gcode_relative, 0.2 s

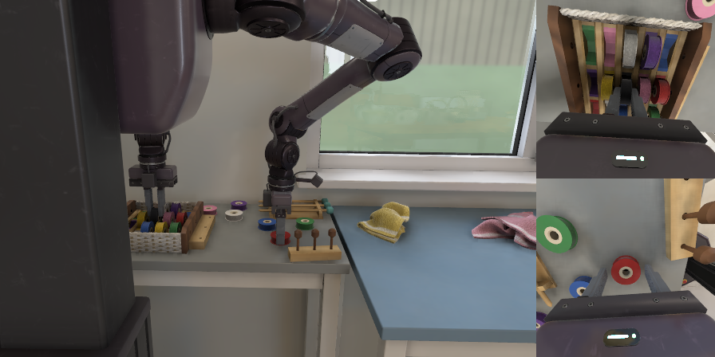R 412 -262 22, 0 0 -100, -100 2 0, 68. L 450 64 63, -1 0 -100, -1 -100 0, 17. Camera -468 -228 411, 96 0 -27, 0 -100 1

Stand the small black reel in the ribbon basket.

T1 G91 G1 X-0.5 Y-0.1 Z-6.2
T2 G91 G1 X-0.1 Y-0.4 Z-9.2 A-0.1 B-0.2 C0.0 S0.4
